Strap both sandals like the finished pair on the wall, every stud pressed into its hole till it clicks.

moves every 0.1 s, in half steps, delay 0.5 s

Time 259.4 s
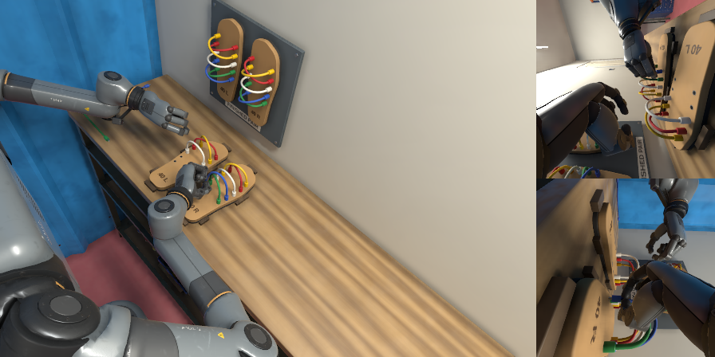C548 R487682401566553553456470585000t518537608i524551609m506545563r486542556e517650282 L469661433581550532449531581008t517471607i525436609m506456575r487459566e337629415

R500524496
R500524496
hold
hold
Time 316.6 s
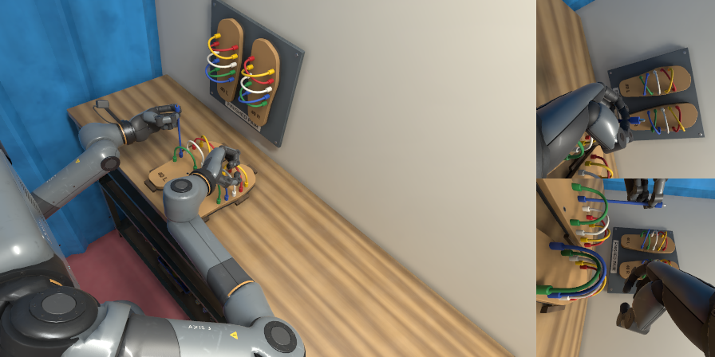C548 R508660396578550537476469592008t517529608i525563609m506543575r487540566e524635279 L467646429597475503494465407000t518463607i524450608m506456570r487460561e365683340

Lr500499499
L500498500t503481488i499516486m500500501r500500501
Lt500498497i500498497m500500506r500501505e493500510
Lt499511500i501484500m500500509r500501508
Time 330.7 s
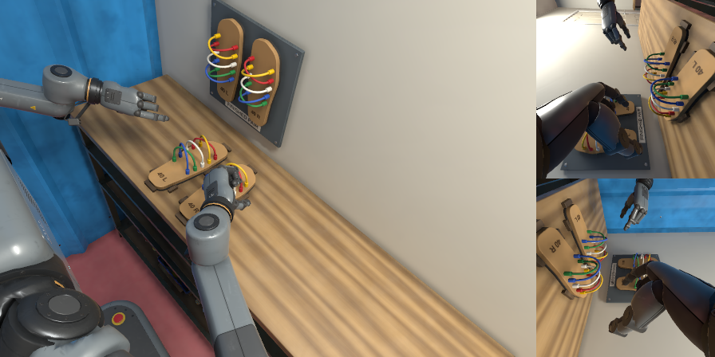C548 R508651373557557558447471580048t517503624i528590625m506543575r487540566e519611242 L447651432557558559419529551049t517498624i528410625m506456575r487460566e317615395

hold
hold
hold
hold
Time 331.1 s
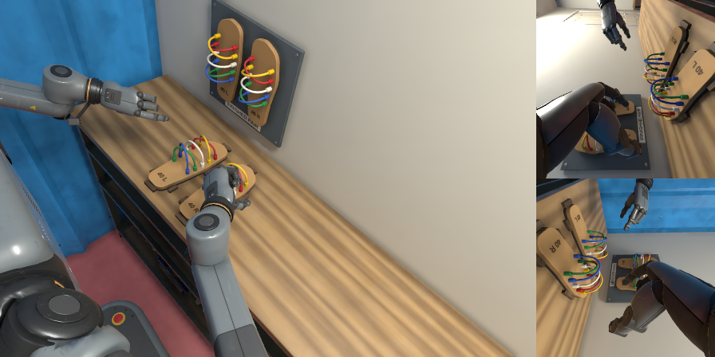C548 R508651373557557558447471580048t517503624i528590625m506543575r487540566e519611242 L447651432557558559419529551049t517498624i528410625m506456575r487460566e317615395

done
